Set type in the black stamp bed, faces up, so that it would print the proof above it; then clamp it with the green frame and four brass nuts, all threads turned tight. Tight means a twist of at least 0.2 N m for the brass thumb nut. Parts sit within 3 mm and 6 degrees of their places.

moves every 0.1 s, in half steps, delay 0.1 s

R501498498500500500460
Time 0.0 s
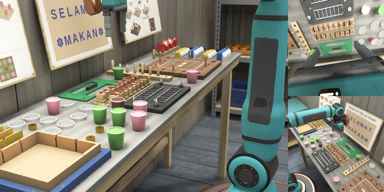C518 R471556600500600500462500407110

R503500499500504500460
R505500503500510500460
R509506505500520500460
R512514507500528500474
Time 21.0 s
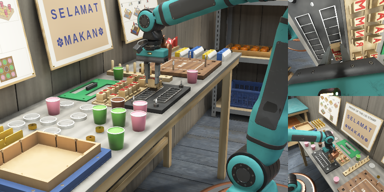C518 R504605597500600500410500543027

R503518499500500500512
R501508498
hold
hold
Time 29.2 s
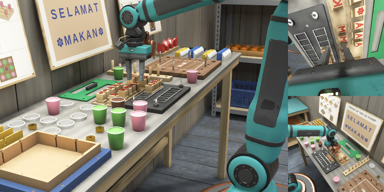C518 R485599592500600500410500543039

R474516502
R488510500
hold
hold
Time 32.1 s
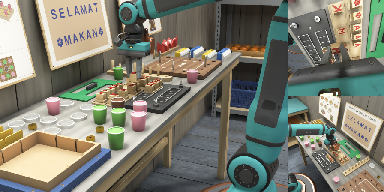C518 R491594589499600500410499543027

R560502478
R537512486
R517518494
hold
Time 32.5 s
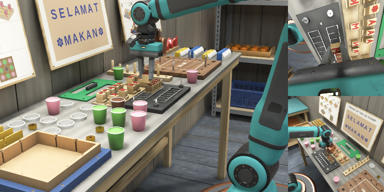C518 R498596586500600500410500544027

hold
R501500498
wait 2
R502520501
R502540501
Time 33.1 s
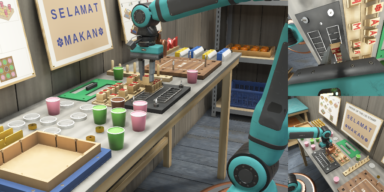C518 R498597586500600500410500544027

R502550501
R501544498
R501530498
R501518498502500501512
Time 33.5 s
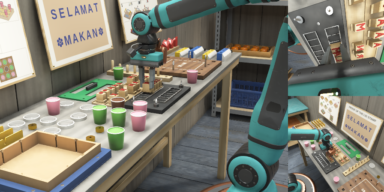C518 R498605586500600500410500543027

R503508499
hold
hold
hold
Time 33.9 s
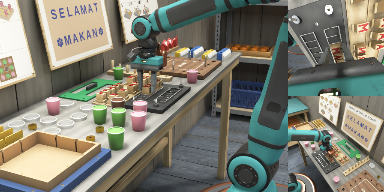C518 R499607586500600501410499543039

hold
R501488498
R501476498
R501460498
R496450503
